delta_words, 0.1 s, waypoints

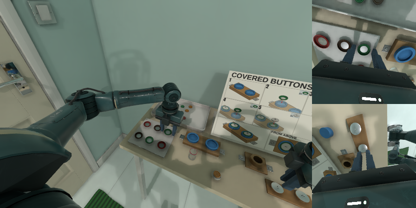R 393 420 168, 0 100 0, -46 0 -89, 13. L 57 465 409, 0 100 1, 89 0 -47, 47. Base. Camera 488, 0 60 80, 100 0 0

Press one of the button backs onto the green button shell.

R left 1 away 1 tipaway 0 L away 1 tipaway 0 B499499500
